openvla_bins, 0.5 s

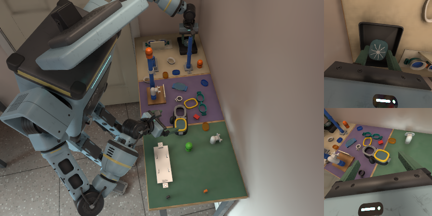R 26 58 1142, 66 -12 74, 63 63 -46, 110. L 162 -418 1572, 4 56 83, -100 1 4, 49. Base. Camera 1122, -3 -56 -83

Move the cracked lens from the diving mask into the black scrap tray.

128 128 128 128 128 128 255 127 141 147 128 127 128 148 128 128 128
